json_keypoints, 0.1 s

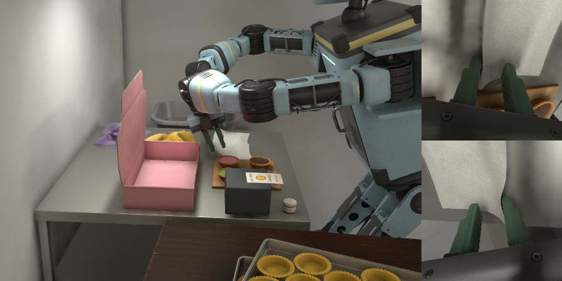R 475 -196 36, -38 1 -92, 92 -2 -38, 26. L 482 10 34, -39 0 -92, -92 2 39, 26. Base. Camera 501 1438 580, 0 -94 -35, -100 -1 3
{"right": {"points": [521.1, -196.9, 146.7, 454.1, -195.7, 44.5, 496.5, -196.5, 27.0]}, "left": {"points": [529.0, 9.8, 144.0, 460.8, 10.8, 42.7, 502.9, 9.7, 24.7]}, "base": [0.0, 0.0, 0.000]}

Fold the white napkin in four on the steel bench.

{"right": {"points": [520.7, -196.6, 146.7, 453.7, -195.4, 44.6, 496.2, -196.2, 27.0]}, "left": {"points": [528.9, 9.7, 144.1, 460.7, 10.8, 42.7, 502.9, 9.7, 24.7]}, "base": [-0.2, 0.1, 0.000]}
